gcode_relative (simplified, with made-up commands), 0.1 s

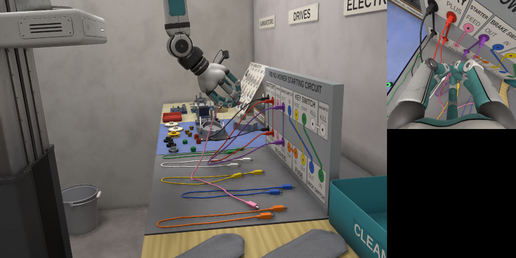R 566 131 223, 67 12 -73, -25 -89 -37, 6, tips 0 -10 142, 8 -3 141, 5 7 141, -4 13 143, -12 -9 143. Base. Camera 375 -941 416, 5 97 -25, 100 -6 -6

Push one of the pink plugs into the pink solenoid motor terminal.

G91 G1 X12.3 Y1.1 Z-12.3 A0.0 B0.0 C0.0 S0.0
